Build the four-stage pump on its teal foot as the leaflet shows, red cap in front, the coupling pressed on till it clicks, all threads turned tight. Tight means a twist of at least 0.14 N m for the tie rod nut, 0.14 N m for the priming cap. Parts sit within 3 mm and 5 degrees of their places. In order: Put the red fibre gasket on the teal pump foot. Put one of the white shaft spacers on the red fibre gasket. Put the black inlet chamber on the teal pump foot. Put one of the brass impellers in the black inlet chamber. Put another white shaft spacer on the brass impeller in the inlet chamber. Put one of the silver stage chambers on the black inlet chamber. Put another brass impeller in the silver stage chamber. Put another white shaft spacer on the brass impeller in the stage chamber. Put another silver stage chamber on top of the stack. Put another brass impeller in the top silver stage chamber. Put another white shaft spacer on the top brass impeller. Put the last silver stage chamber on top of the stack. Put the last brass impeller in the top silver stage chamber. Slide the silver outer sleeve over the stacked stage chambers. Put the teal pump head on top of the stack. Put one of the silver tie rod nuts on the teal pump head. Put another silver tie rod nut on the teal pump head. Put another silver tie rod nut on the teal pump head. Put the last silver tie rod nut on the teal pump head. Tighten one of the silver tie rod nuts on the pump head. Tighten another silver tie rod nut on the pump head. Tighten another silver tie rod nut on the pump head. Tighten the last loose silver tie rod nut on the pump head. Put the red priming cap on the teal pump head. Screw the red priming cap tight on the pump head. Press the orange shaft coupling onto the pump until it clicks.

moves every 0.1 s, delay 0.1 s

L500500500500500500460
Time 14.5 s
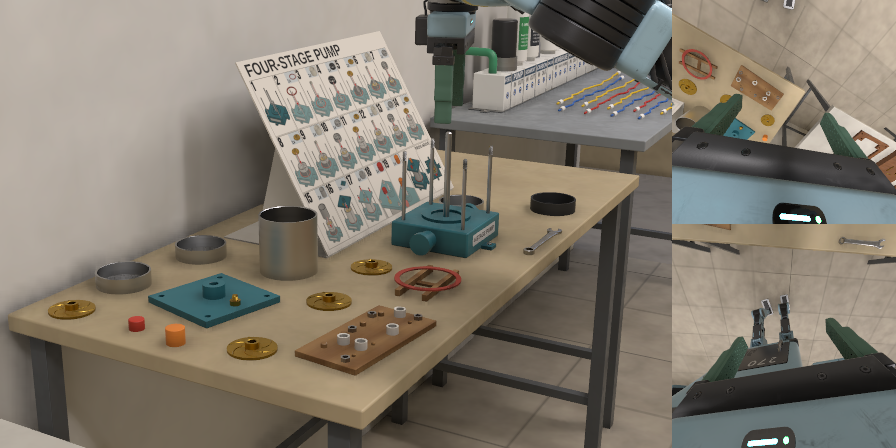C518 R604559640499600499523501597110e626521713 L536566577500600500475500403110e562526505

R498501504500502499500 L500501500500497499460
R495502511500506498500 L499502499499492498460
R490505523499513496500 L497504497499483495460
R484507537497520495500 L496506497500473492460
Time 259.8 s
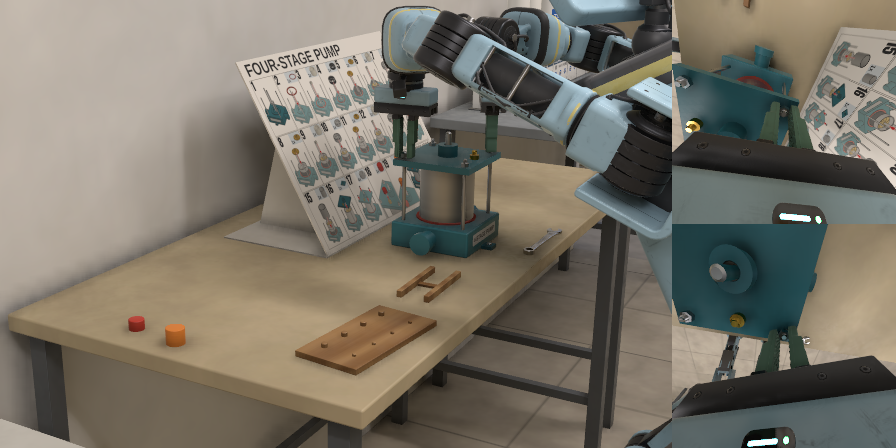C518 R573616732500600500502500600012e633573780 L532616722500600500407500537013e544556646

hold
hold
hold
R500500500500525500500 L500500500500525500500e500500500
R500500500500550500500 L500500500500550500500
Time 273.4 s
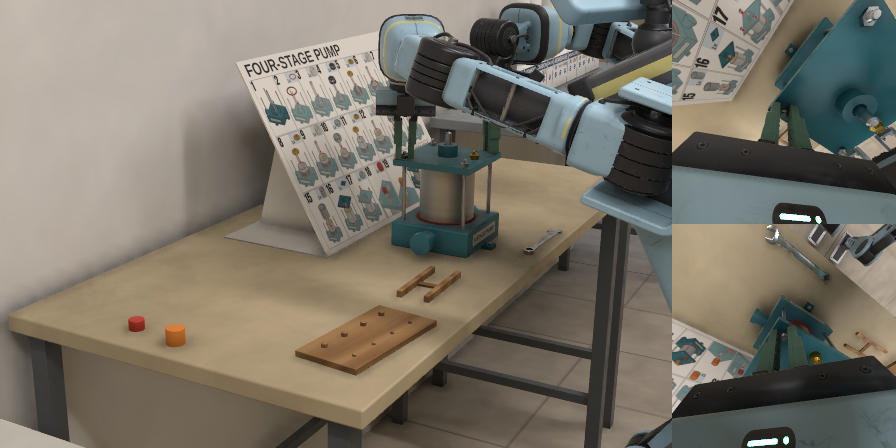C518 R573617732500600499514499401012e635564779 L532617722499600500598501479012e540565645

R500500500501558500500e502491498 L500501501500558499500
R500500500501559500500 L500501500499559499500
R500500500501558500500 L500501500499558500500
R500500500501556499500e499490496 L500501500500556500500
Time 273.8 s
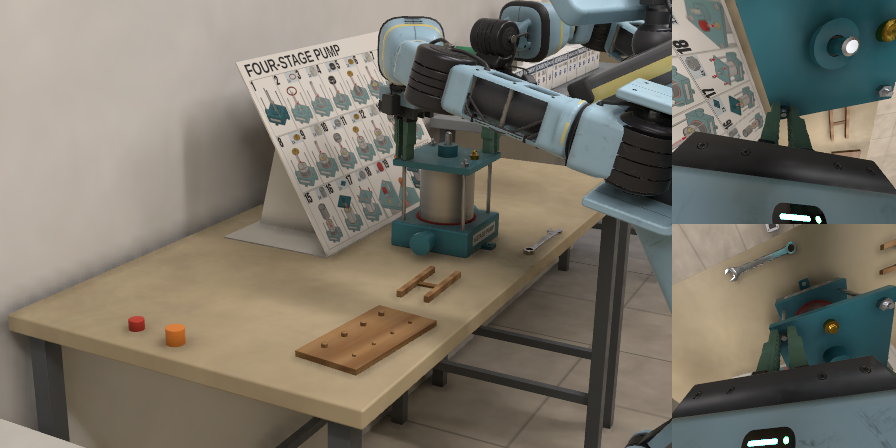C518 R573617732500600499432499427012e636561778 L532617722500600500544500410012e539567645

R500500500501556499500 L500501500500556499500
R500500500501556499500 L500501500499556499500
R500500500501556500500e501489496 L501501500499556500500
R500500500501555500510 L501501500500555500510
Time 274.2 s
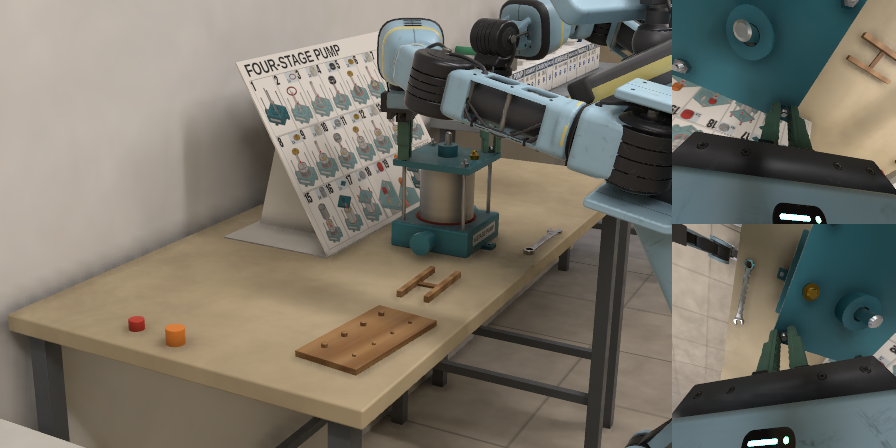C518 R573617732500600499400500494012e636557777 L532617722500600500471500404012e539569645

R500500500501539499508 L500501500500539500508
L500500500500516500500
R500500501500503500500
R500500501500500500500 L500500500500499500500
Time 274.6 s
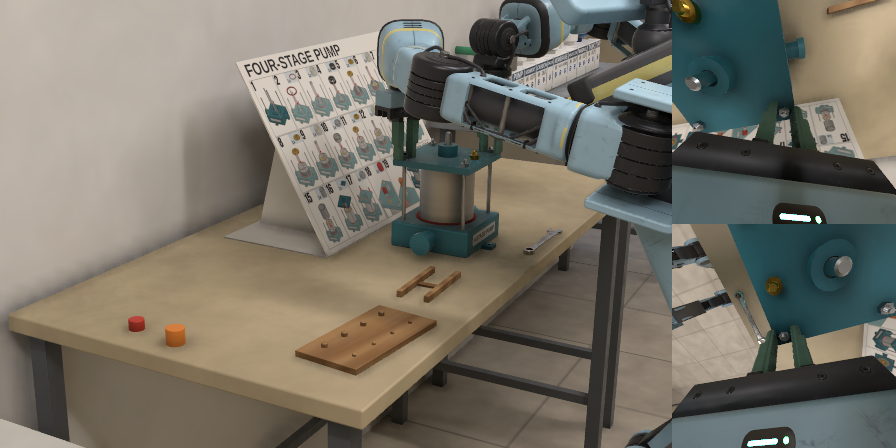C518 R573617732501600500418501557020e636554776 L532617722500600500418500443020e539570645

R500500500500483500500 L500500500500483500500
R500500499499460500500 L500500500500460500500
R500500500499447500500e500507503 L500500500500447500500e501494501
R500500501499444500500 L500500501500444500500
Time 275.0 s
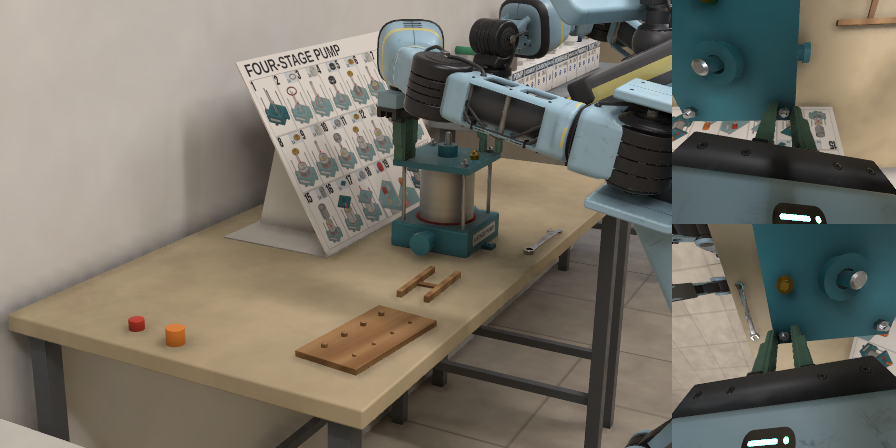C518 R573617732501600500405501531020e636556777 L532617722500600500438500422020e539570645

R500500500499444500500 L500500500500444500500
R500500500499444501500 L500500500500444500500
R500500500500444501500e499507502 L499500500500444500500
R500500500500443500500 L500500500500443500500
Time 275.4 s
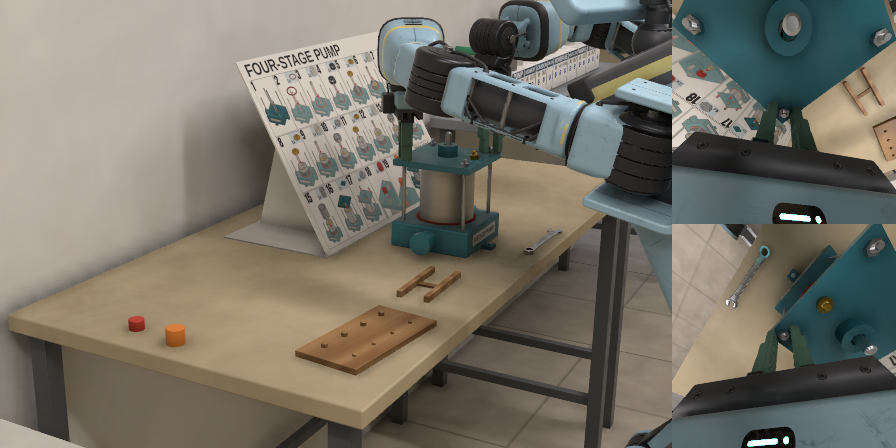C518 R573617732500600499414500449020e636560778 L532617722500600500518500402020e539568645

R500500500499442500500 L500500500500442501500
R500501500499441500500e500507502 L500500500500441501500
R500500500499441500500 L500500500500441500500e502492499
R500500500499441500500 L500500500501441500500
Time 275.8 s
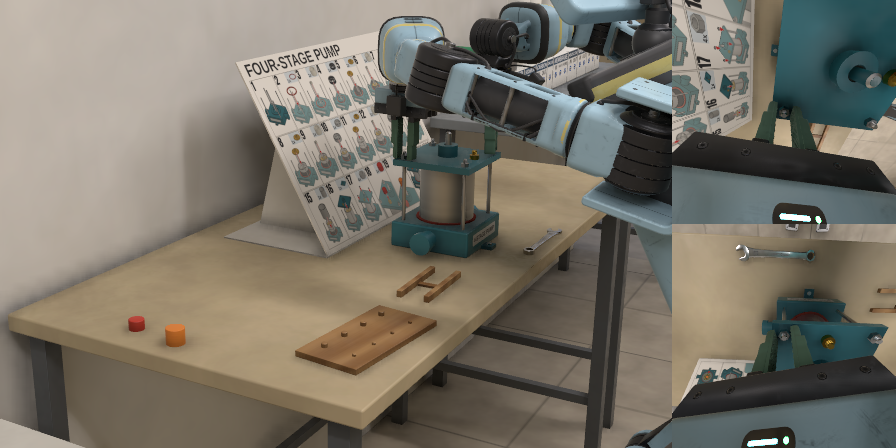C518 R573617732500600500486500401020e635563779 L532617722500600500588500452020e540566645

R499500500499441500500 L500501500501441501500
R500501500500442500500 L500501500500442500500
R500500500500442500500e499505501 L500500500500442500500
R500500500499441500500 L500500500500441500500
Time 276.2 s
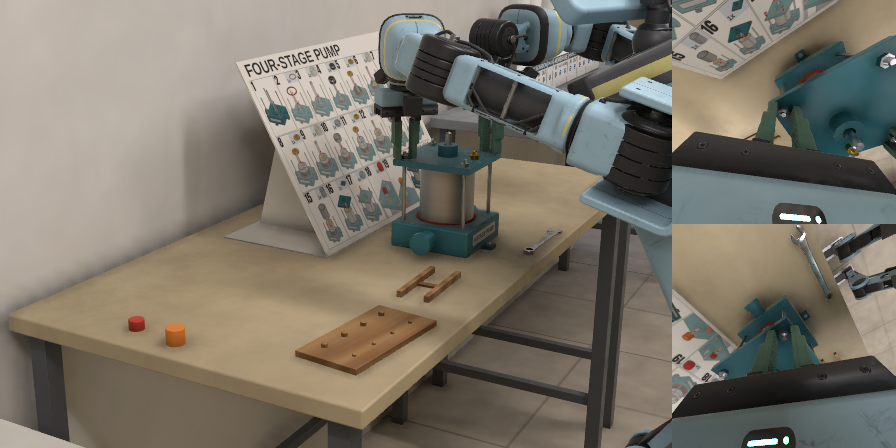C518 R573617732500600500568500427020e634567779 L532617722500600500592500538020e540563645

R500500500499441500500 L500500500500441500500
R500501500499442500500e500506501 L500500500500441500500
R500500500499442500500 L500500500500442500500
R500499500499441500500 L500500500500442500500
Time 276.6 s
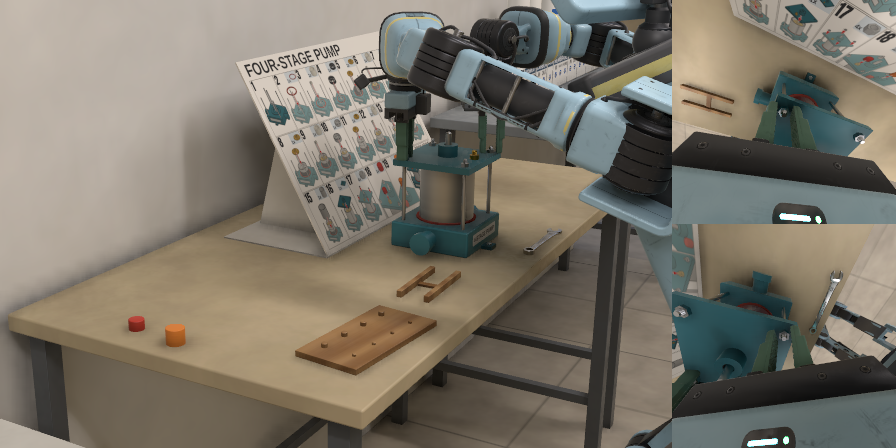C518 R573617732500600500600500508020e634570780 L532617722500600500527500596020e541561645

R500499500500441500500e498505500 L500500500500441501500e505489501
R500501500500442500500 L500500500500441500500
R500500500499441500500 L500500500500441500500
R500501500499441499500e498506500 L499501500500441500500
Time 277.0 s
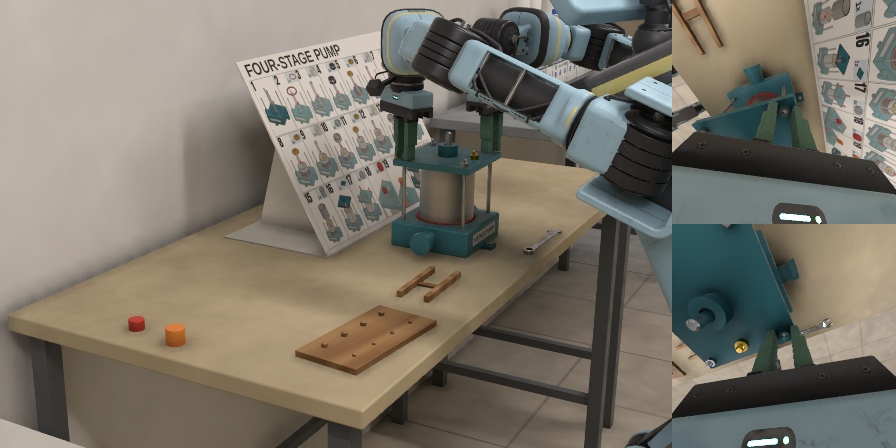C518 R573617732500600500556500583020e633572780 L532617722500600500442500581020e543558645

R499500500500453500480 L500500500500453500480
R500500500500476500500 L500500500500476500500
hold
hold
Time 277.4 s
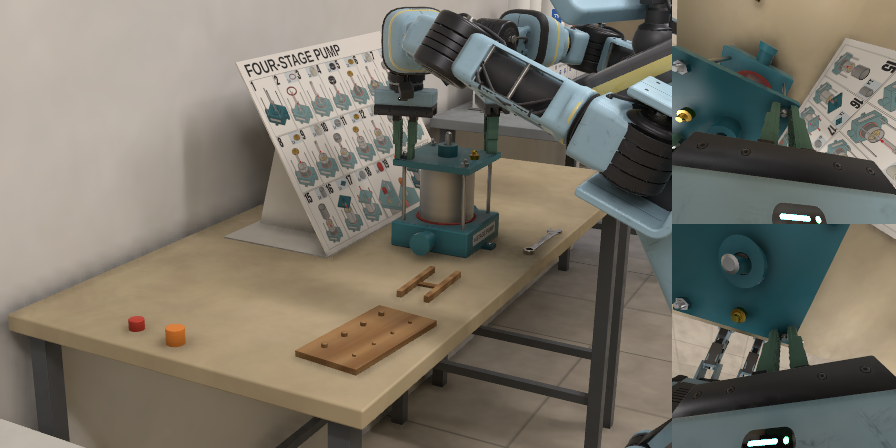C518 R573617732500600500493500600012e633574780 L532617722500600500404500528013e544556646

hold
hold
R500500500500523500500 L500500500500523500500
R500500500500546500500e502493500 L500500500500547500500
R500500500501554500500 L500500500500554500500
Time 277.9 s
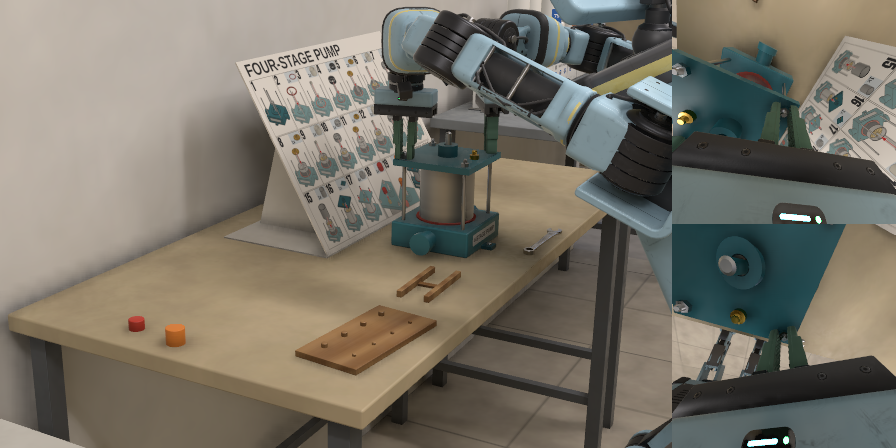C518 R573617732500600500507500600012e633574780 L532617722500600500409500541012e544556646

R501500500501555500500 L500500500500554500500
R500500500501555500500 L500500500500554500500
R500500500501554500500e501494500 L500500500500554500500
R500500499501554500500 L500500500500554500500
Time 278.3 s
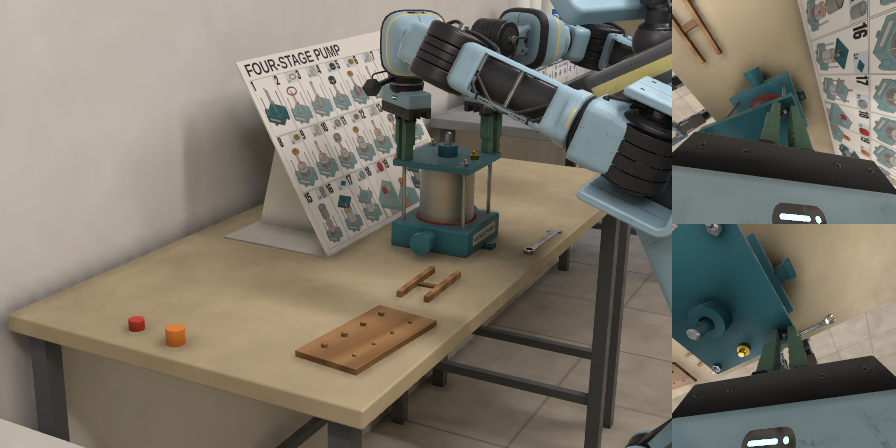C518 R573617732500600500579500562012e633572780 L532617722500600500469500595012e542559645

R500500499501554500500e503492500 L500500500499554500500
R500500499501554500500 L500500500499555500500
R500500499501554500500 L500500500500555499500
R500500499500554500500e501494499 L500500500500554499500
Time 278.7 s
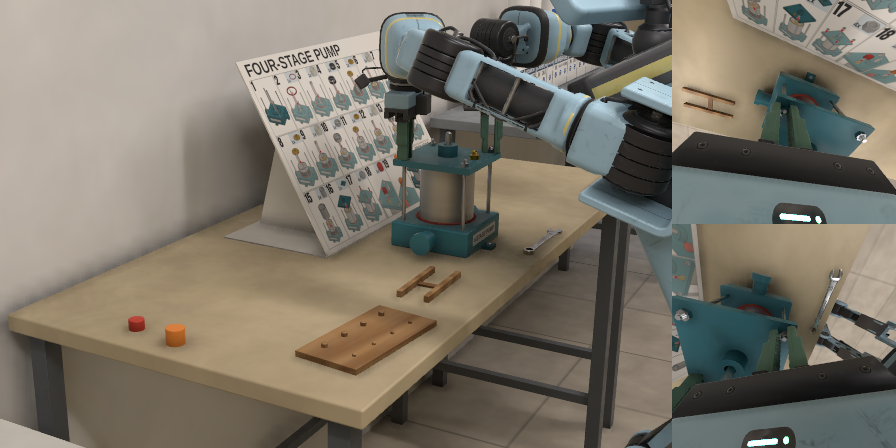C518 R573617732500600500599500484012e634569780 L532617722500600500550500587012e541562645

R499500499500554500500 L500500500500554500500
R499500499501555500500e500492498 L500500500500555500500
R499500500501555500500 L500500500500555500500
R499500500501554501500 L500500500500554500500
